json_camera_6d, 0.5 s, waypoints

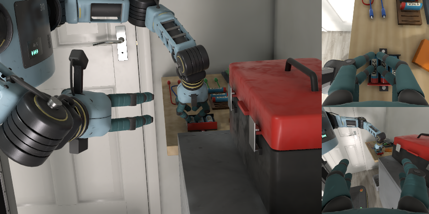R -86 -2 714, 27 -12 95, 96 7 -27, 112, tips 19 -66 131, 19 66 131, -19 66 131, -19 -66 131. L 91 17 1271, 5 61 79, 100 -8 0, 2, tips 19 10 131, 19 -8 131, -19 -10 131, -19 12 131. Base. Camera 444, -6 -95 -30
{"right": {"position": [-0.086, -0.002, 0.714], "rotation": [0.038, -0.990, -0.139, 0.961, 0.075, -0.266], "gripper": 0.112, "thumb": [0.019, -0.066, 0.131], "index": [0.019, 0.066, 0.131], "middle": [-0.019, 0.066, 0.131], "ring": [-0.019, -0.066, 0.131]}, "left": {"position": [0.091, 0.017, 1.271], "rotation": [-0.062, -0.787, 0.614, 0.997, -0.078, 0.000], "gripper": 0.002, "thumb": [0.019, 0.010, 0.131], "index": [0.019, -0.008, 0.131], "middle": [-0.019, -0.010, 0.131], "ring": [-0.019, 0.012, 0.131]}, "base": [0.000, 0.000, 0.000]}

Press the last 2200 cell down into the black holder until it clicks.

{"right": {"position": [-0.085, -0.002, 0.715], "rotation": [0.038, -0.990, -0.138, 0.961, 0.074, -0.266], "gripper": 0.112, "thumb": [0.019, -0.066, 0.131], "index": [0.019, 0.066, 0.131], "middle": [-0.019, 0.066, 0.131], "ring": [-0.019, -0.066, 0.131]}, "left": {"position": [0.112, -0.020, 1.260], "rotation": [-0.020, -0.781, 0.625, 0.998, -0.058, -0.040], "gripper": 0.026, "thumb": [0.019, 0.022, 0.131], "index": [0.019, -0.022, 0.131], "middle": [-0.019, -0.022, 0.131], "ring": [-0.019, 0.022, 0.131]}, "base": [0.000, 0.000, 0.000]}
